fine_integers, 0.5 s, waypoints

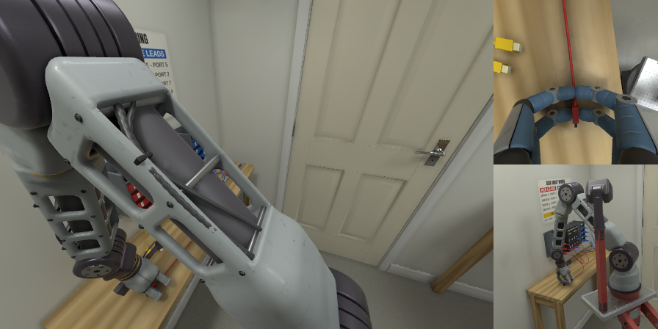R 662 161 826, 9 -22 -97, -93 -36 0, 0, tips 19 -7 131, 18 6 131, -18 10 131, -18 -12 131. Base. Camera 277 132 1414, 65 -56 -51, -65 -76 0
66234,16126,82594,24653,-16910,3019,0,1853,-715,13100,1842,603,13101,-1842,1047,13076,-1842,-1170,13062,0,0,0

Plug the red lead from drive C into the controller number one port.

69007,19793,83778,22197,-20282,2181,0,1854,-580,12929,1842,230,12873,-1842,582,12893,-1842,-712,12888,3,1,0
